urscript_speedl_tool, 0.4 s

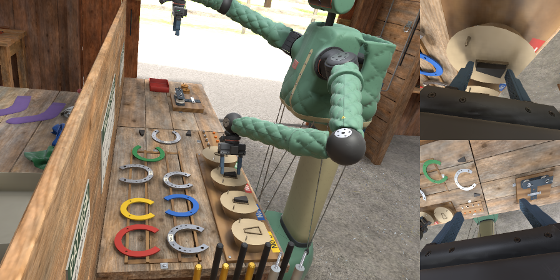R -134 294 1808, 0 100 0, -20 0 98, 110. L 199 738 1214, 8 91 -40, 98 0 18, 62. Base. Camera 1664, 7 44 89, 99 -15 0

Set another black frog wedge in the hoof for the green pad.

speedl(in_tool([-0.001, -0.002, -0.001, 0.00, 0.00, 0.00]), a=5) # right
rq_move(0) # right
speedl(in_tool([0.058, -0.022, -0.107, 0.03, 0.08, 0.62]), a=5) # left
rq_move(134) # left
set_base([0.000, 0.000, -0.002])
